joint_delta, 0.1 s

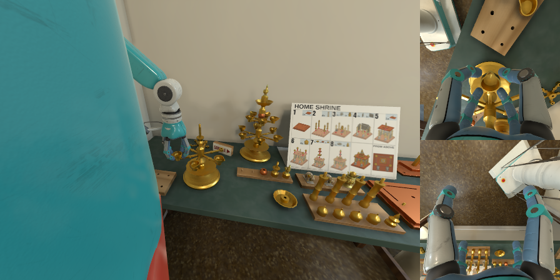R joints 64 47 -70 137 75 -94 6, 275 -151 251, 0 0 -100, -8 100 0, 126, tips 0 -73 123, 72 0 123, 0 72 123, -72 0 123. L joints -5 100 -38 121 75 -48 -23, 230 507 138, 0 0 -100, -58 81 0, 40, tips 0 27 123, 26 0 123, 0 -26 124, -26 0 123. Torso joints 559. Base. Head 60 28. Camera 121 79 421, 44 76 -47, 87 -50 0

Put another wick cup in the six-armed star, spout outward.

R500501500501500500500500 L489540505521522522497502t500501500i501500500m500498500r499500500 B500500500
